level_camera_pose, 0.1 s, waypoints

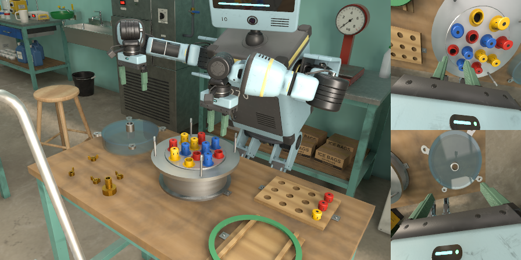R -238 426 1294, 0 100 0, -79 0 62, 110. L 76 470 980, -1 100 0, -79 -1 61, 37. Base. Camera 1522, 1 43 90, 100 -1 0
R441607574500600500421500562110 L519618495499600500421499561037 B500500500

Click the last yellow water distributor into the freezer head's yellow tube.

R441606574500600500421500562110 L530618487500600500420500561037
